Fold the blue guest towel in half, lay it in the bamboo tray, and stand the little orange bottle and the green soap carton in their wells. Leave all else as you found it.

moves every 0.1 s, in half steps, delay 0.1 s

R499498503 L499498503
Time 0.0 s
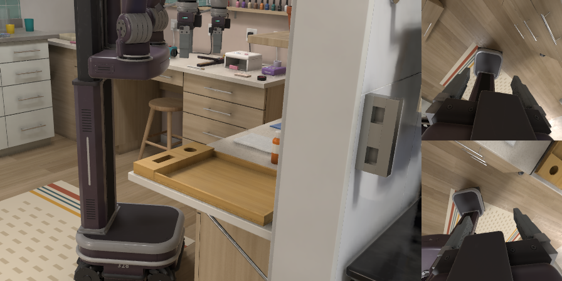C519 R478564630501600500494500400094e437472675 L504574727500600501493501400094e458477761

R499494503 L498494501
R498480501e500482500 L498482501e500482500
R497464502e500464500 L499466503e500464500
R497452502e498456501 L498452504e498456501
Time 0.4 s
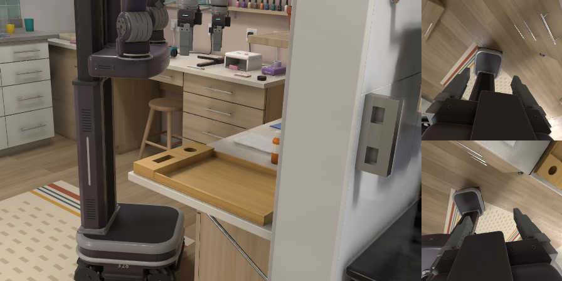C519 R478560630501600500494500400094e437470675 L504571727500600501493501400094e458475761

R499448503e498458504 L497448502e495456503
R499452503e498460501 L498452501e497458502
R499458503e500460500 L499458503e500460500
R498460501e502460499 L499462503e502460499
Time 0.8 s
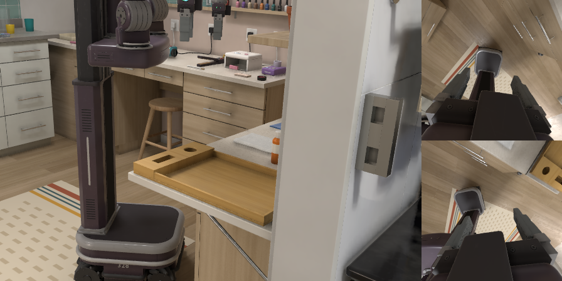C519 R478550631501600500494500400094e437461676 L504561727500600501493501400094e458466762

R498458501e500460500 L498460501e500460500
R498464501e502460499 L498464501e502462499
R499478503e504466495 L499476503e505468497
hold
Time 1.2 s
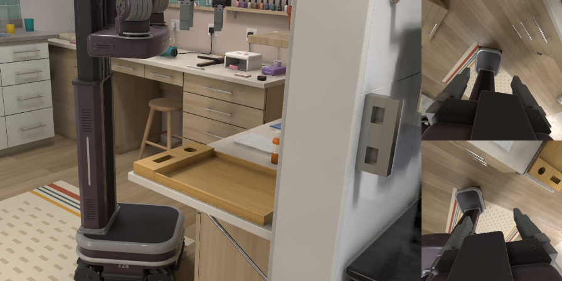C519 R478542630501600500494500400094e437452676 L504553727500600501493501400094e458457762

hold
hold
hold
hold
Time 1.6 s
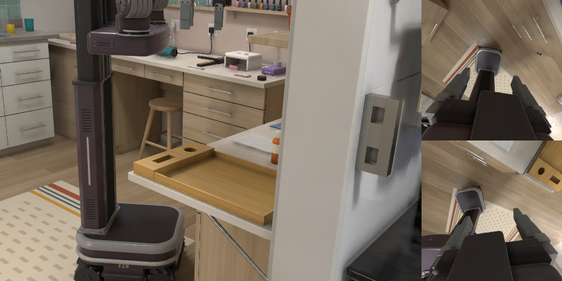C519 R478542630501600500494500400094e438450675 L504553727500600501493501400094e459455761

R515520521498512497491 L513516499500500496491
R534544543496526493482 L530534495499500491482
R543556551495530492500 L539542495498502489500
R547558553496532490490 L541544493497502488490
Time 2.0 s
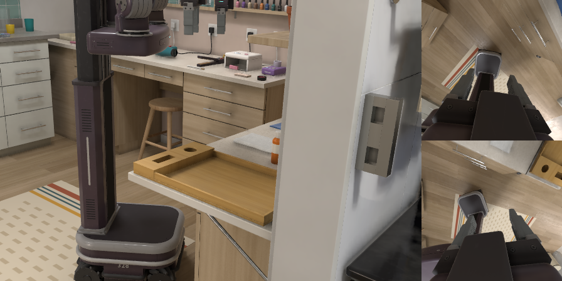C519 R483549636503600498481498402076e439450675 L508558726504600500493501400076e461457759

R547560556496534490500 L541546493499500487500
R545560557495534489490 L541546493499500487490
R544558555495534489500 L541544493499502487500
R546558554495534489490 L541544493499502487490
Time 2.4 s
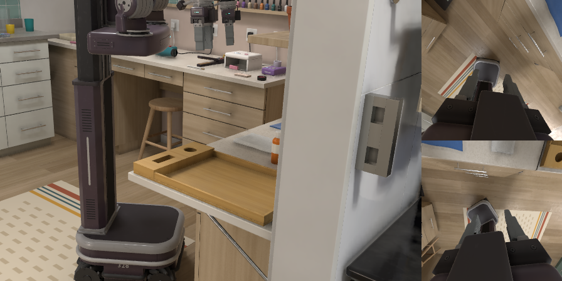C519 R493562647508599492457497410056e447453674 L517568724512599499492500400056e469462755

R546560554495532489500 L540544492497500488500
R546558554495532489491 L540544492497500488491
R544556555497532488500 L541542493499502487500
R540554553497530488493 L536540494499502487493
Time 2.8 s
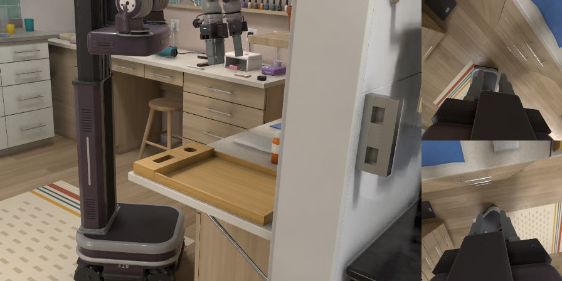C519 R504576658512598485435497424037e460459676 L526579722520598498492500400037e476469750

R536550546496528490500 L532536494498500489500
R529540539497524492500 L527528495498500489500
R518522524499514494500 L515516498
L503504501
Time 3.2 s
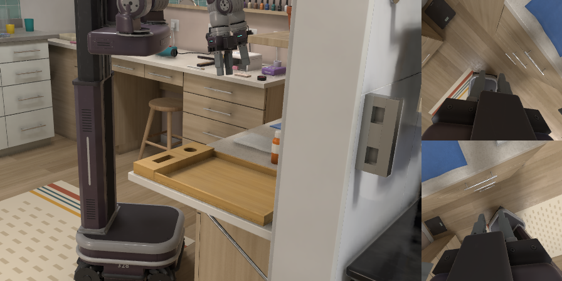C519 R511586667514597480421499438030e469469681 L533586720527596498491500400030e481475747

hold
hold
R498500501
hold
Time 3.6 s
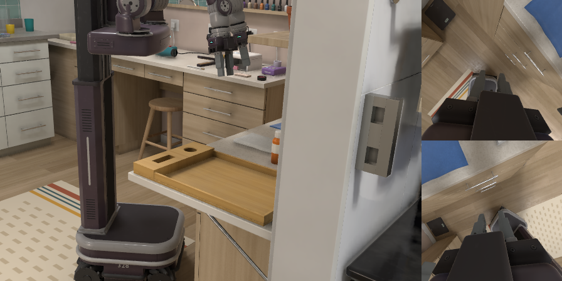C519 R512586668515597480421500439030e469470682 L533586720528596497491500400030e482476747

L499498503
hold
hold
hold
B503500498
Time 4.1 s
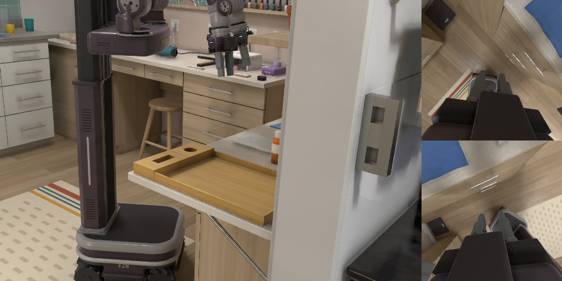C519 R512586668515597480421500439030e470470682 L533586721528596497491500400030e482476747

B510501493
L501498502 B521503486
B533504478
B543505471
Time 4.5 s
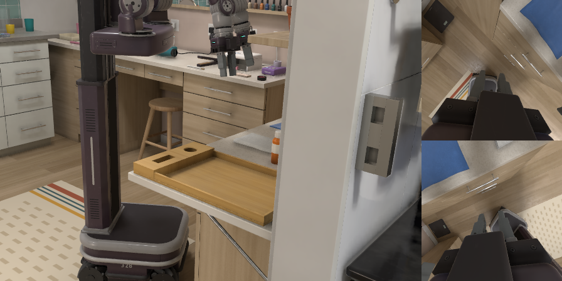C519 R515586665515597480419500441030e473470681 L538586717528596497488500401030e487476746

B549505467
B555506463
B559506460
B560506460
